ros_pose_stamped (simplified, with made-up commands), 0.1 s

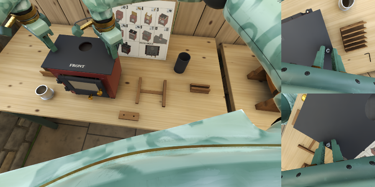R 497 -2 256, -1 0 -100, 90 43 -1, 18. L 591 231 258, 0 1 -100, 80 60 1, 19. Base. Head -14 64. Camera 107 -16 655, 43 -11 -90, -25 -97 0
right_pose: {position: {x: 0.4967, y: -0.0025, z: 0.2562}, orientation: {x: -0.533, y: -0.846, z: 0.005, w: 0.003}}
right_gripper: {position: 0.0183}
left_pose: {position: {x: 0.5913, y: 0.2311, z: 0.2583}, orientation: {x: -0.446, y: -0.895, z: -0.004, w: 0.001}}
left_gripper: {position: 0.0185}
base: {forward: 0.0000, left: 0.0000, turn_left: 0.000}
head: {pan: -0.252, tilt: 1.110}

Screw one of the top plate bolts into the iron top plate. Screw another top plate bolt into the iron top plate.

right_pose: {position: {x: 0.4973, y: -0.0024, z: 0.2566}, orientation: {x: -0.518, y: -0.855, z: 0.005, w: 0.004}}
right_gripper: {position: 0.0233}
left_pose: {position: {x: 0.5906, y: 0.2304, z: 0.2577}, orientation: {x: -0.431, y: -0.902, z: -0.003, w: 0.001}}
